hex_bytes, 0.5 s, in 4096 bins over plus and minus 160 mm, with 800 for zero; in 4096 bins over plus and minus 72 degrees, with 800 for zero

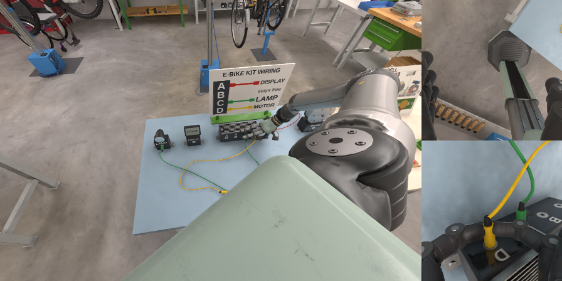R 240 727 543, -56 82 -9, -81 -57 -13, 6, tips 0 -16 128, 23 92 138, 0 7 130, -23 90 139. L -402 246 29, 0 100 0, 78 0 62, 126, tips 0 76 145, 23 -74 147, 0 -74 147, -23 -74 147. Base. Head -38 54. Camera 764, 0 81 59, 100 0 0

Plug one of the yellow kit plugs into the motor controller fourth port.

7D37FF804800800800FFF8008008008008008008008008008008008007F97FB7FF800800800000800800800800800800800800800800800800800800800800800
